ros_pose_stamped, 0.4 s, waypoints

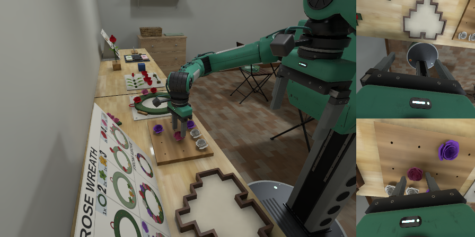R 561 -173 69, 0 0 -100, 34 -94 0, 54. L 409 200 326, 0 0 -100, 0 -100 0, 110. Camera 715 477 520, -19 -84 -51, -98 22 1
right_pose: {position: {x: 0.5607, y: -0.1733, z: 0.0694}, orientation: {x: 0.985, y: 0.174, z: 0.001, w: 0.002}}
right_gripper: {position: 0.0535}
left_pose: {position: {x: 0.4091, y: 0.1997, z: 0.3259}, orientation: {x: -1.000, y: 0.000, z: 0.001, w: 0.000}}
left_gripper: {position: 0.1100}

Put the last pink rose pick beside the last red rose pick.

right_pose: {position: {x: 0.5602, y: -0.1738, z: 0.0413}, orientation: {x: 0.985, y: 0.174, z: 0.002, w: 0.002}}
left_pose: {position: {x: 0.4093, y: 0.1998, z: 0.3257}, orientation: {x: -1.000, y: 0.000, z: 0.001, w: 0.000}}
